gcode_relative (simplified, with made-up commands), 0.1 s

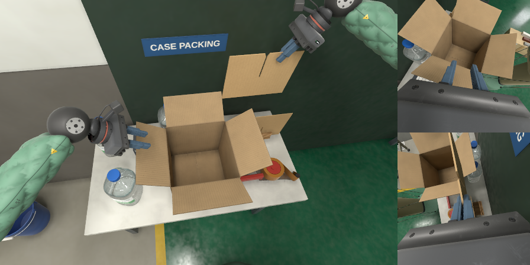R 836 -180 576, 5 52 -85, 100 -8 1, 3. L 688 307 459, 6 -70 -71, -100 -9 0, 34. Camera 344 235 1014, 51 -15 -85, -24 -97 3

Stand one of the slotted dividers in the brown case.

T1 G91 G1 X-12.1 Y20.3 Z-2.6 A0.0 B0.0 C0.0 S0.0
T2 G91 G1 X-0.1 Y-0.7 Z1.2
